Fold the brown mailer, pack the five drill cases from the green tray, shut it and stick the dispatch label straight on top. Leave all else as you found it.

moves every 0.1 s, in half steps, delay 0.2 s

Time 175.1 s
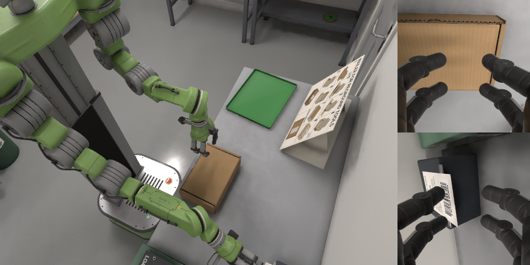C556 R526759285568558454452582532035t518475646i518526647m482526647r482474647e414712348 L490734389508600496547500588036t519526647i518474647m482474647r482526646e431694441

R532500488t500504500i500495500r500505500
R523498492t500503499i500495498m500494498r500505498 L498498501
R511498497t500501500i500498500m500499500r500502500
Rt500502500i500497499m500496499r500503499
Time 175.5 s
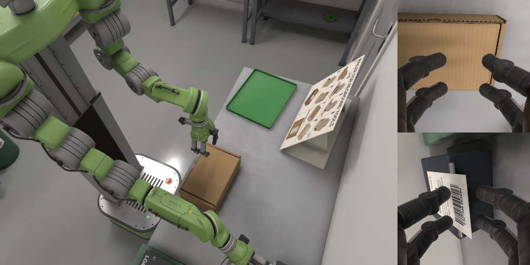C556 R534760282568558454452582532024t518480646i518520647m482519647r482480647e423704343 L491735389508600496547500588036t519526647i518474647m482474647r482526646e431694441

Rt500505499i500493498m500492498r500507498
Rt500503501i500497501m500498501r500503501
Rt500503501i500498501m500497501r500502501
Rt500503501i500499502m500498501r500501502
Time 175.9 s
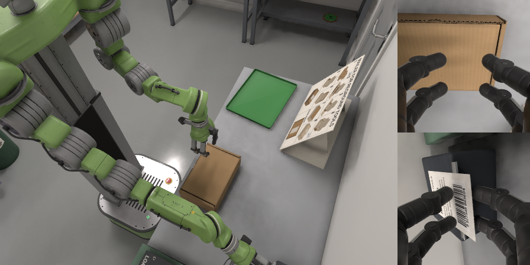C556 R535760281568558454452582532018t518482646i518517645m482515646r482484645e425702342 L490735389508600496547500588036t519526647i518474647m482474647r482526646e431694441

Rt500505500i500496500m500495500r500504500
Rt500506500i500495500m500495500r500505500
Rt500505500i500495500m500495500r500505500
Rt500505500i500496500m500495500r500505500
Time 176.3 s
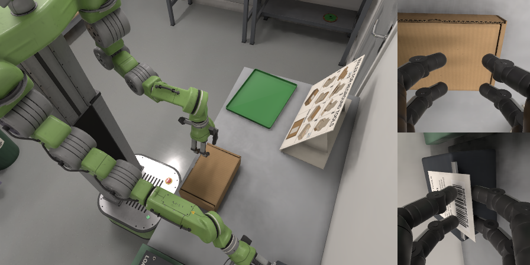C556 R535760281568558454452582532009t518488647i518513646m482511647r482487647e425702342 L490735389508600496547500588036t519526647i518474647m482474647r482526646e431694441

Rt500505500i500495500m500495500r500505500
Rt500501500i500495500r500501500
R498496499t500502499i500498499m500496499r500503499
R498494499t500506497i500493496m500492496r500508496 L501500502
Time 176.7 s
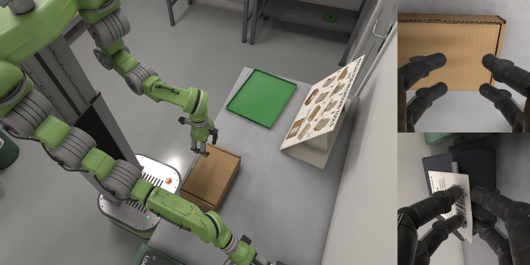C556 R535759281568558454452582532001t518492647i518509647m482508648r482491647e425702342 L490734389508600496547500588036t519526647i518474647m482474647r482526646e431694441

R498494499t500510495i500489494m500488493r500513493 L521504516497500503500
R498492501t500511495i500488494m500486493r500514493 L539510531494500507500e524508502
R493484504i500490495r500513494 L549514540494500507500e532510503
R488470507 L551512541496500507500e535508501
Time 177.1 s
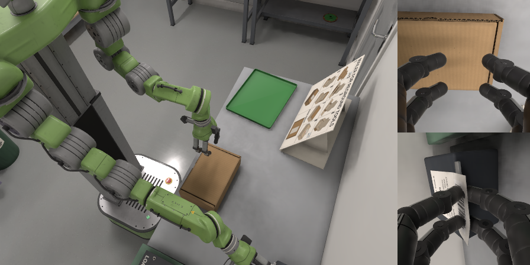C556 R535759281568557454452582532000t518493647i518506646m482506647r482492646e425702342 L492735390507600495548501588036t519526647i518474647m482474647r482526646e432694441

R476450510t500509496m500489495 L551510543496500507500
R469430514 L549512542496500507500
R461426521 L549514540495500505500
R457426528 L550512538495500505500
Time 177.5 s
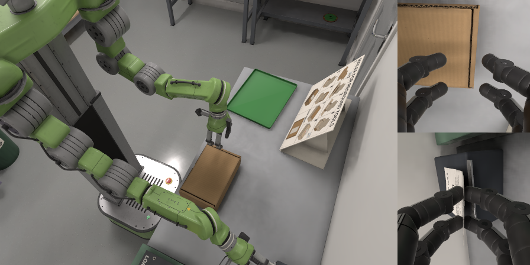C556 R533753282568558454452582532000t518494646i518506645m482504646r482493646e421704344 L503738398500600492547507588036t519526647i518474647m482474647r482527646e439695442

R446442547 L551512541496500507500
R436458568 L548512538496500505500
R432474581 L529506524
R435482588
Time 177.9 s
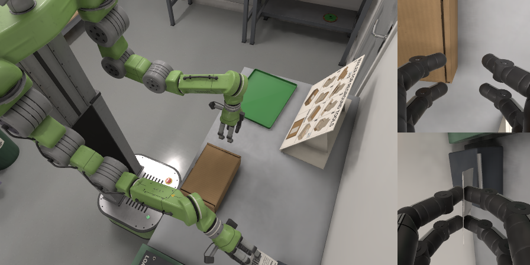C556 R522738290568558455452582532000t518494646i518506645m482505646r482493646e411710350 L515741407494599488547513587036t519526647i518474647m482474647r482527646e447694443

R435488592500502500500
R437492593 L496498499500500500500
R441494594500502500500
R445498597
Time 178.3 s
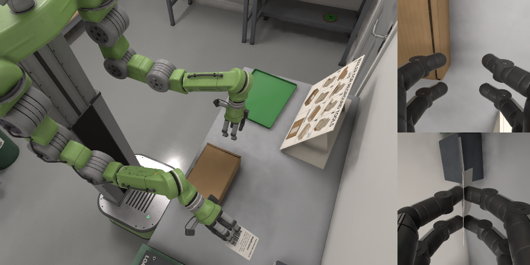C556 R508734309568557454452582532000t518494646i518506645m482505646r482493646e396716360 L517742409494599487547514587036t519526647i518474647m482474647r482527646e450694444

R448500600500502500500
R450500600
R452502601
R456504602
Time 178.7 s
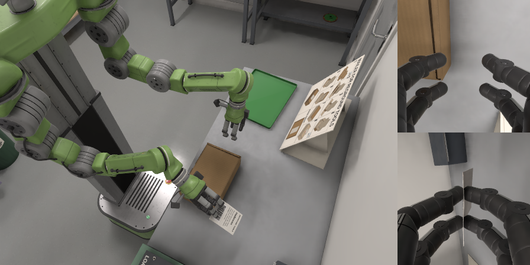C556 R497734329567557453453582533000t518494646i518506645m482505646r482493646e383719367 L518742409493599487547514587036t519526647i518474647m482474647r482527646e451694444

R461506605500502500500
R469508608
R477508606
R487510600
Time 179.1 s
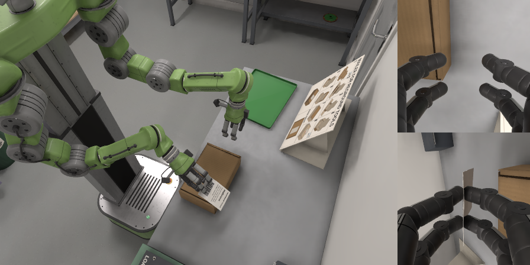C556 R488735351567557452453582533000t518494646i518506645m482505646r482493646e373720370 L517742409493599487547514587036t519526647i518474647m482474647r482527646e451694444

R497510586502502501500
R504508568
R506504539
hold
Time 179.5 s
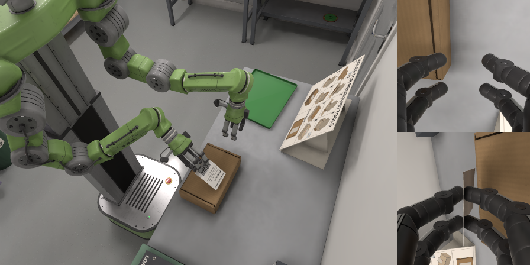C556 R486737370566557452454582534000t518494646i518506645m482505646r482493646e375720371 L518742409493599487547514587036t519526647i518474647m482474647r482527646e451694444

R498500501
hold
hold
hold
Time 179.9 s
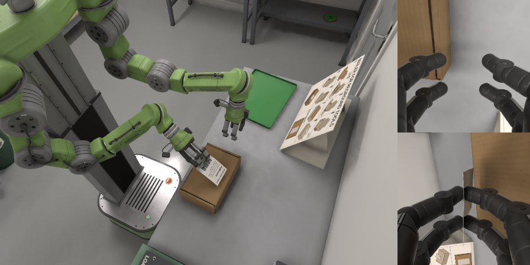C556 R487737373566558452454582534000t518494646i518506645m482505646r482493646e377720373 L518742409493599487547514587036t519526647i518474647m482474647r482527646e451694444

hold
R498500499
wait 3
R496516499499500498500
R494532500497500497500 L495498495
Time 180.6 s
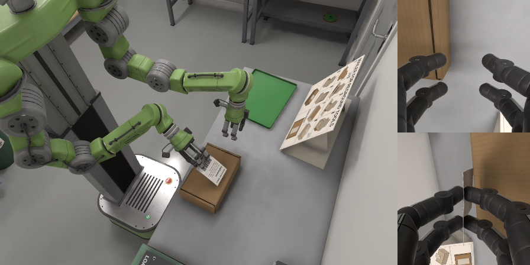C556 R487737373566558452454582534000t518494646i518506645m482505646r482493646e377720373 L518742409493599487547514587036t519526647i518474647m482474647r482527646e451694444

R487540503497500495500 L483498462504500499500
R484538506497500495500 L469496425506500500500
R481538507496500493500 L459496406509500498500
R479536507496500493500 L458498404509500498500
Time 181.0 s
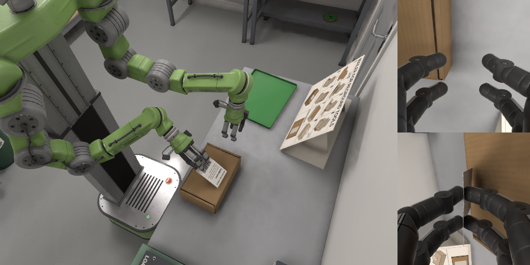C556 R486743373567556451455583533000t518494646i518506645m482505646r482493646e375721372 L517742406493599488547514587036t519526647i518474647m482474647r482527646e450694442

R479538509494498490500 L459504406509500498500
R483536508492498490500 L459512408506500500500
R490524506 L458522410506500500500
R497506503499500498500 L459530416506500500500
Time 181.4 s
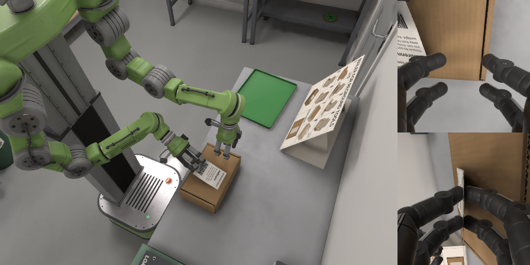C556 R482751375570550449460587530000t518494646i518506645m482505646r482493646e371723370 L508742387494600495547507588036t519526647i518474647m482474647r482527646e449692433

L462542434507500498500
L468548452507500498500
L480534476
hold
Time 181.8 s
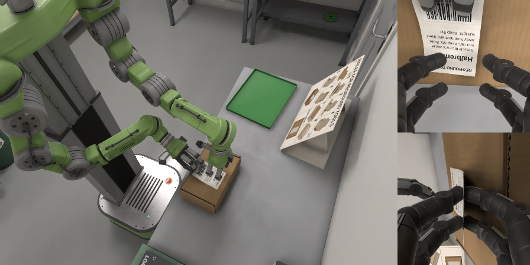C556 R482754375572547448462588528000t518494646i518506645m482505646r482493646e370724369 L501747371494600500547503588036t519526647i518474647m482474647r482527646e449691423

L498500501
hold
hold
L498508501
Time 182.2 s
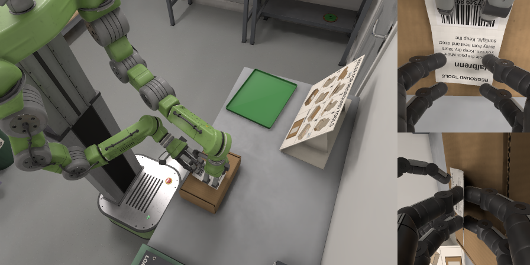C556 R481754375572547448462588528000t518494646i518506645m482505646r482493646e370724369 L498753366495600503547500588036t519526647i518474647m482474647r482527646e448692420

L498516501
L497522503e500514500
L497520503500500500500e500514500
Rt500509496i500491497m500488494 L497518503e500512500
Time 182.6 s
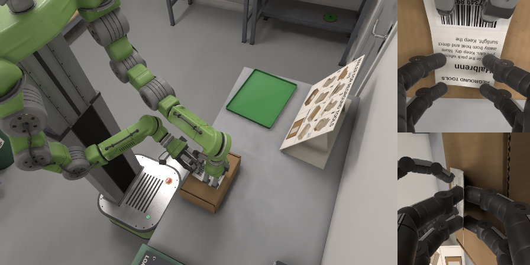C556 R481754375572547448462588528000t518494646i518506645m482505646r482493646e370724369 L498755366495600503547500588036t519526647i518474647m482474647r482527646e448693421

L495516503e500508500
R498498501e500498500 L495518503e500510500
Re500494500 L495522503m500499500r500500501
Lt500501500
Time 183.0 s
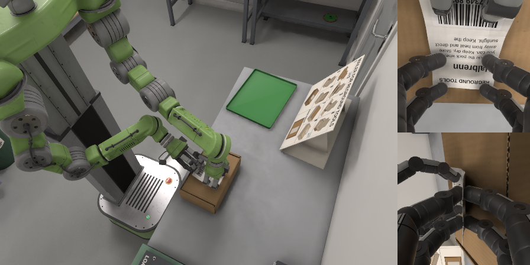C556 R481754375571547448462588528000t518494646i518506646m482506646r482494646e370725370 L498757366496600503547500588036t519526647i518474647m482474647r482526646e448695421

L495522505
Li500499500
hold
Lr500500502
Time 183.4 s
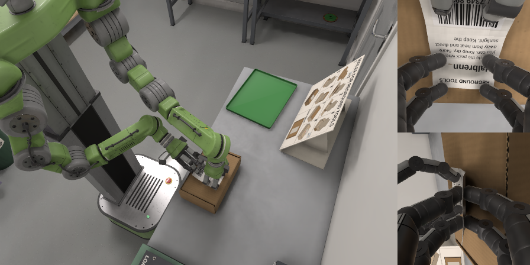C556 R481754375571547448462588528000t518494646i518506646m482506647r482494646e370724370 L498757366496600502547500588036t519526646i518474647m482474646r482527646e448695420

hold
Rt500507496i500493497m500490495r500508496 Lt499502501m500499501
Rt500502499i500498499m500496499r500503499
Rt500499500i500501500m500501500r500499500
Rt500499500r500499500 Lt500502501m500498501
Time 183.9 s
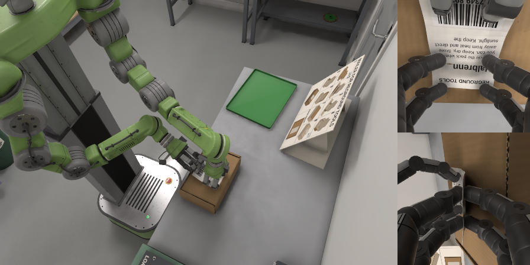C556 R481754375571547448462588528000t518494646i518506646m482506647r482494646e370724370 L498757366497600502547499588036t519526646i518474646m482474646r482526646e448695421

Rt500498500i500502500m500502500r500498500
Rt500498500i500502500m500502499r500497500
Rt500494500i500506500m500506499r500494500 Lr500501502
Rt500493500i500507500m500508499r500493500
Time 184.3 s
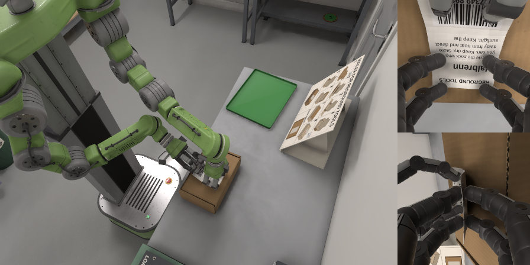C556 R481754375572547448462588528000t518493647i518508646m482508647r482493646e370724370 L498757366497600502547499588037t518526647i518473646m482474646r482526646e447695421

Rt500494500i500506500m500507498
Rm500505498
Lt501501500
hold
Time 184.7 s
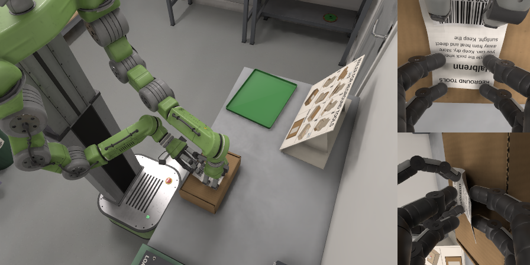C556 R481754375572547448462588528011t518486647i518514646m482515647r482487646e370724370 L498757366497600502547499588038t518527647i518473647m482474646r482526646e447695421

Ri500501501
Rm500502501
Lm500497501r500501503
Ri500501500r500499500
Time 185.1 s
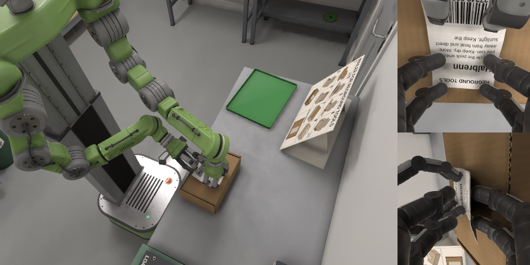C556 R481753375572547448462588528015t518484647i518515646m482517645r482485646e370724370 L498757366497600502547499588038t519527647i518473647m482474646r482526646e447695421

R497500503 Lt500500501
R493498504
R490496506m500501500 Lt500499500r500502502
R488496507
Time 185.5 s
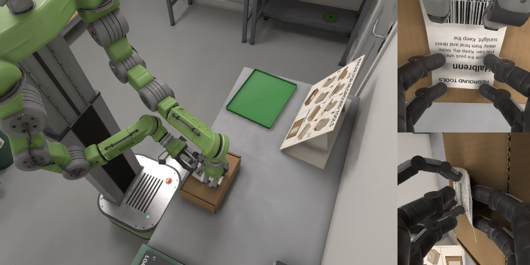C556 R481753376572547448462588528015t518484647i518516647m482517647r482484646e370724370 L498757366498600502547499588038t519527647i518473647m482473647r482526647e447695421

R488494507500500500500m500499499 Lr500503502
R487492509i500499500m500497498
R482490512
R477490515m500496498 L495522505
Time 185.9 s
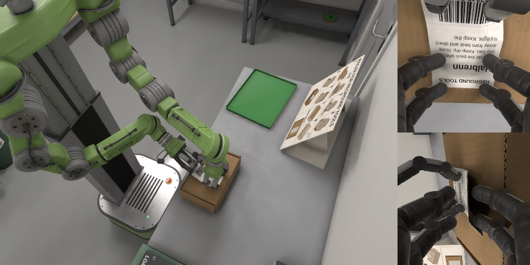C556 R480753376571547448462588528016t518484647i518517647m482519648r482484646e369724369 L498757366497600502547499588037t519526647i518473646m482474646r482526647e447695421

R478488513m500498499 Lm500497502
R483490508
R490492506 Lr500504502
R495498503
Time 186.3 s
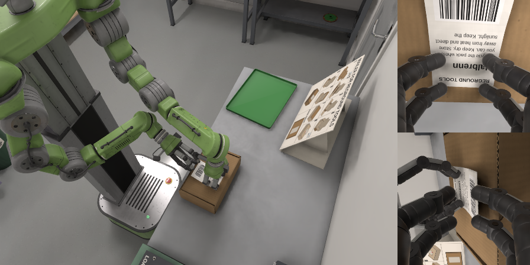C556 R476751378572547448462588528015t518484647i518516647m482516646r482484646e367723368 L498757366497600502547500588037t519526647i518473647m482474646r482526647e447695421

hold
hold
hold
hold
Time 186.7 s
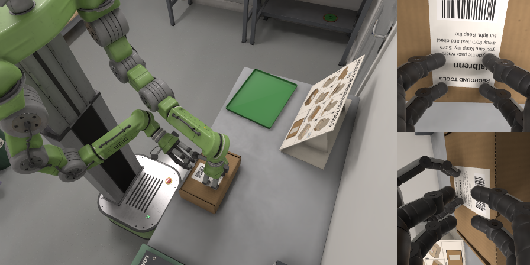C556 R474750379572547448462588528015t518484647i518516647m482516646r482484646e367723367 L498757366497600502547500588037t519526647i518473647m482474647r482526647e447695421

R502502499 Lm500496501r500504502
R504502499
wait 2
R476494473503500505500
R451486443504500507500 L495520505r500505502
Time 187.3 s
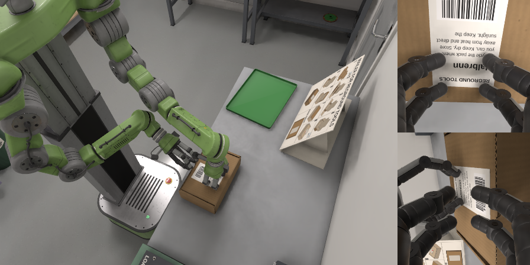C556 R474750379572547448462588528015t518484647i518516647m482516646r482484646e367723367 L498757366497600502547500588037t519526647i518473647m482474647r482526647e447695421

R446484423506500508500 L495510503
R457484416506500508500 L495498503
R465486409506500510500 L495488503
R470486411506498510500 L494478507m500499500
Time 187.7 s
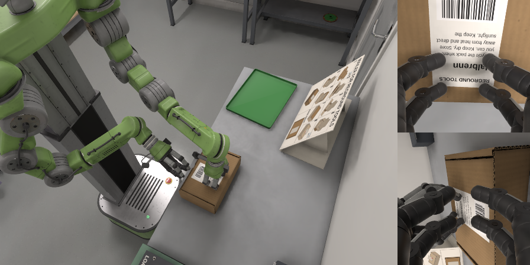C556 R466748367569552450458585531015t518484647i518516647m482516646r482484646e357721362 L498757366497600502547500588037t519526647i518473647m482473647r482526647e447695421

R481486410508496510500 L482468512498500499500m500502499r500500499
R494486409507494512500t500497500i500503500m500503500r500497500 L468470520497500495500m500503499r500497498
R510484409507492512500t500491500i500509500m500509500r500492500 L458482526498500493500r500496498
R525484409507492512500t500486500i500514500m500514501r500487501 L453496527497500495500
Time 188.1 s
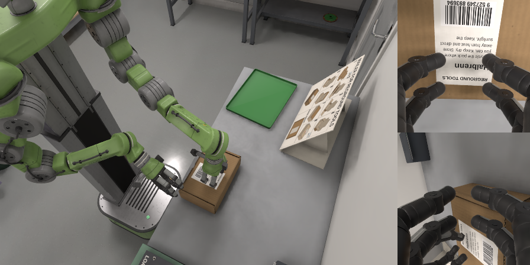C556 R461746350566560455451580534015t518484647i518516647m482516646r482484646e344718364 L496753367496600502547500588037t519526647i518473647m482471647r482530648e446694422

R538486413507492512500t500483500i500517500m500517501r500483501 L461514522497500495500
R548488416507492512500t500483500i500519500m500518500r500481500 L468528518497500495500
R557488420507492512500t500482500i500519500m500519500r500481500 L480530511
R556488430505492512500t500482500i500519500m500519500r500481500 L493528504
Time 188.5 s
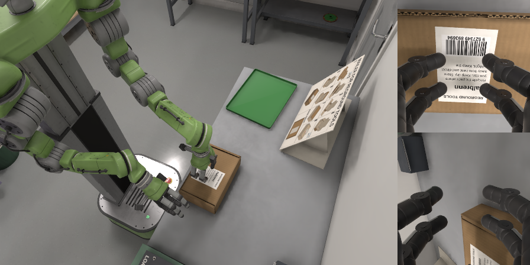C556 R467743329563569463441573535046t518468647i518530647m482530647r482470647e353718373 L487753372501600499547500588037t519526647i518473647m482473647r482527646e437698430

R534490458t500482500i500519500m500520500r500481500 L498526501
R510496486501498502500t500484499i500519499m500519499r500481499 L497522503
Rt500484500i500519499m500519499r500481499 L495514505
R497498503t500484500i500518499m500518499r500482499 L495514505
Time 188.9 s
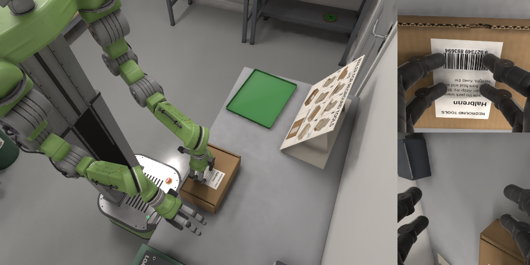C556 R476741317559574469435567535091t518446647i518553647m482553647r482447647e372718368 L486758373502600499547500588037t519526647i518473646m482474646r482527646e434701432

Rt500490501
Rt500495500i500506500m500506500r500494500 Lr500500501
Rt500496499
Rt500498499 Li500500501
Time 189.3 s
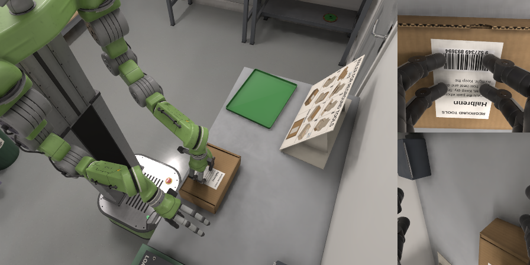C556 R476741317560574469435567535126t519429647i518573646m482573646r482427646e372718368 L486758373503600499547500588037t519527647i518473646m482474646r482527646e434701432

Lm500499501
Lt499500500
hold
hold
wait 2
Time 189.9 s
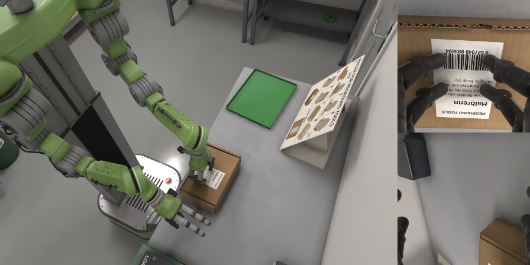C556 R476741317560574469435567535126t519426646i518574646m482574647r482426647e372718368 L486758373503600498547500588037t518527647i518474647m482474647r482527646e434701432

R499500502 Lt501500500m500498501
hold
hold
R499498502
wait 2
L496502505m500497500
L496490505
L497478503i500499500r500500501
L499466504t500502500i500498500m500498500r500502500
L506448524496500501500t500508500i500492500m500494500r500508500
